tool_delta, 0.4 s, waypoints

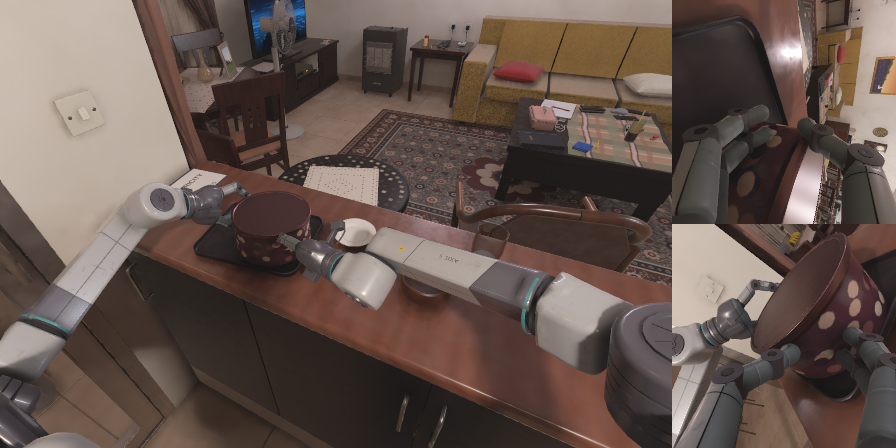R -122 484 536, -70 19 69, 54 77 33, 39, tips 0 6 137, 12 65 147, -12 60 145. L -245 502 686, 50 52 69, 41 -85 34, 25, tips 0 22 145, 12 -22 146, -12 -18 145. Camera 1513, -1 64 77, 100 2 0

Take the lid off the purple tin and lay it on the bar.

R498490511508502498484t500491505i500489501m500473502 L484496504501497498502t500502500i500500500m500498500
